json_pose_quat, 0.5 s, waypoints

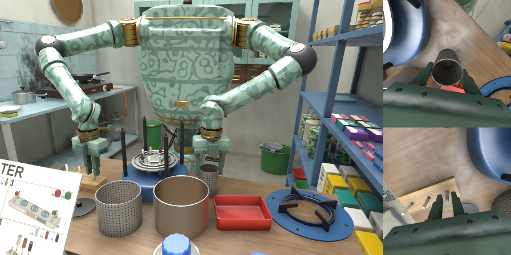R 385 -263 65, 0 0 -100, 25 97 0, 21. L 351 131 85, -1 -1 -100, -27 96 -1, 66. Base. Camera 1066 169 463, -94 -13 -30, -14 99 2
{"right": {"position": [0.385, -0.263, 0.065], "rotation": [0.001, -0.125, -0.992, 0.002], "gripper": 0.021}, "left": {"position": [0.351, 0.131, 0.085], "rotation": [0.005, 0.137, -0.991, 0.006], "gripper": 0.066}, "base": [0.000, 0.000, 0.000]}

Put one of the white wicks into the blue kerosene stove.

{"right": {"position": [0.384, -0.263, 0.066], "rotation": [0.001, -0.128, -0.992, 0.000], "gripper": 0.000}, "left": {"position": [0.350, 0.132, 0.083], "rotation": [0.000, 0.132, -0.991, 0.002], "gripper": 0.077}}
